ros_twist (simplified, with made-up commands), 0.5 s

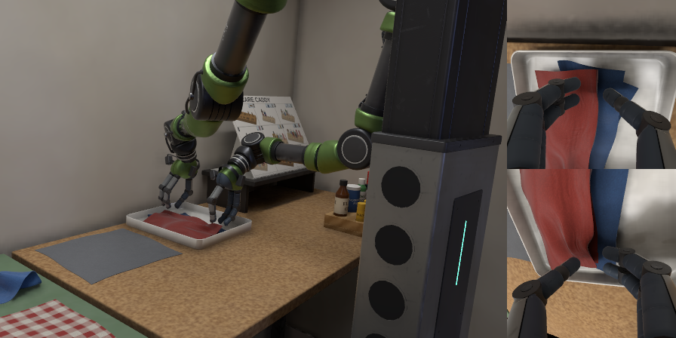R 483 -46 850, -1 33 -95, 9 -94 -33, 28, tips 0 -23 145, 12 22 146, -12 22 146. L 675 -23 853, 17 25 -95, 10 -97 -24, 28, tips 0 23 146, 12 -22 147, -12 -22 146. Base. Camera -419 752 1226, 69 -70 -19, -71 -71 6

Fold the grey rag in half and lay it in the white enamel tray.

right_twist: {linear: {x: -0.017, y: 0.111, z: 0.060}, angular: {x: -0.32, y: -0.05, z: 0.01}}
right_gripper: {position: 0.032}
right_thumb: {thumb_x: 0.000, thumb_y: -0.005, thumb_z: 0.000}
right_index: {index_x: 0.000, index_y: 0.003, index_z: 0.000}
right_middle: {middle_x: 0.000, middle_y: 0.005, middle_z: 0.000}
left_twist: {linear: {x: -0.024, y: 0.112, z: 0.057}, angular: {x: -0.18, y: 0.00, z: 0.00}}
left_gripper: {position: 0.032}
left_thumb: {thumb_x: 0.000, thumb_y: 0.004, thumb_z: 0.000}
left_index: {index_x: 0.000, index_y: -0.003, index_z: 0.000}
left_middle: {middle_x: 0.000, middle_y: -0.003, middle_z: 0.000}
cmd_vel: {linear: {x: 0.000, y: 0.000}, angular: {z: 0.000}}
